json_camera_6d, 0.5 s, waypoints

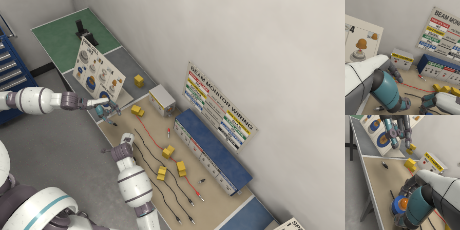R -261 188 1455, -10 49 86, 20 -84 50, 47, tips 21 21 153, 34 89 154, 8 89 154. L -329 11 1426, 58 73 36, -58 68 -45, 29, tips 21 -24 153, 22 -92 155, 9 -54 92. Camera 2293, 8 -50 -86
{"right": {"position": [-0.261, 0.188, 1.455], "rotation": [-0.974, -0.225, 0.016, 0.202, -0.840, 0.504], "gripper": 0.047, "thumb": [0.021, 0.021, 0.153], "index": [0.034, 0.089, 0.154], "middle": [0.008, 0.089, 0.154]}, "left": {"position": [-0.329, 0.011, 1.426], "rotation": [0.569, -0.048, -0.821, -0.584, 0.678, -0.445], "gripper": 0.029, "thumb": [0.021, -0.024, 0.153], "index": [0.022, -0.092, 0.155], "middle": [0.009, -0.054, 0.092]}}

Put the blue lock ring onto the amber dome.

{"right": {"position": [-0.259, 0.192, 1.458], "rotation": [-0.608, -0.712, 0.351, 0.789, -0.493, 0.367], "gripper": 0.033, "thumb": [0.023, 0.048, 0.147], "index": [0.032, 0.074, 0.151], "middle": [0.008, 0.076, 0.150]}, "left": {"position": [-0.329, 0.011, 1.427], "rotation": [0.569, -0.048, -0.821, -0.584, 0.679, -0.445], "gripper": 0.030, "thumb": [0.021, -0.024, 0.153], "index": [0.022, -0.093, 0.155], "middle": [0.009, -0.055, 0.092]}}
